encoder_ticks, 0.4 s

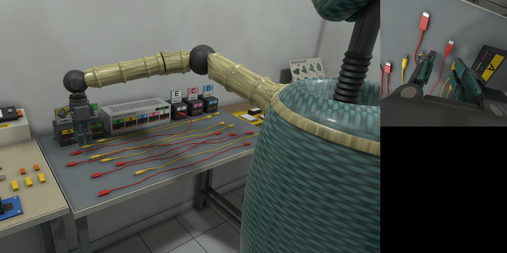R joints 103 32 70 78 -76 -80 -18, 891 -171 67, -1 -1 -100, 87 -49 0, 44. Torso joints 565. Base. Camera 113 577 598, 36 -84 -41, -91 -42 6
3216,2408,2839,2934,1179,1140,1846,44,565,0,0,2048

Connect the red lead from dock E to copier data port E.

3215,2396,2838,2924,1181,1145,1843,44,565,0,0,2048
